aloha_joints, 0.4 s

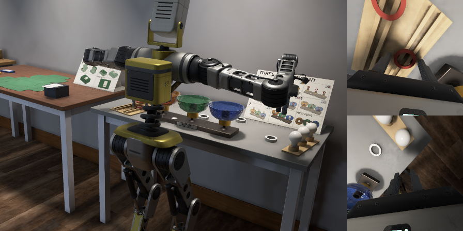R joints 106 109 -91 121 -87 105 -131, 250 -470 198, 0 0 -100, -60 -80 0, 28. L joints 60 79 -79 112 77 -75 -135, 357 370 30, 0 0 -100, 19 -98 0, 73. Torso joints 401. Base. Camera -1179 -831 599, 81 51 -30, 54 -84 5
[1.039, 1.378, -1.379, 1.959, 1.347, -1.304, -2.348, 0.66, 1.851, 1.910, -1.591, 2.114, -1.521, 1.825, -2.288, 0.25, 0.401, 0.000, 0.000, 0.000]

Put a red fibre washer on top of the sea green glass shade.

[1.039, 1.378, -1.379, 1.959, 1.348, -1.305, -2.348, 0.43, 1.851, 1.910, -1.591, 2.114, -1.521, 1.825, -2.288, 0.25, 0.401, 0.000, 0.000, 0.000]
